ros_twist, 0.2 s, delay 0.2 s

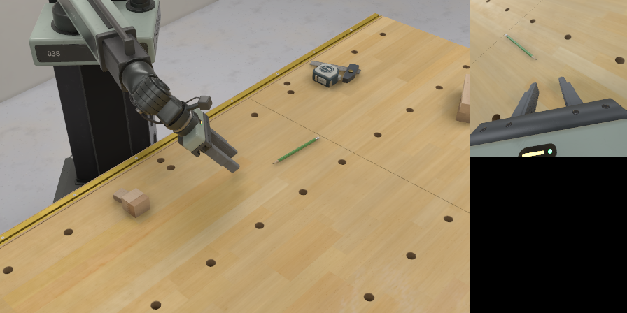R 600 434 48, -5 66 -75, 100 7 0, 44. Camera 1838 432 1058, -78 1 -63, 2 100 -1

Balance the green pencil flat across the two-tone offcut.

twist: {linear: {x: -0.089, y: 0.180, z: -0.009}, angular: {x: -0.03, y: -0.03, z: 0.66}}
gripper: {position: 0.044}
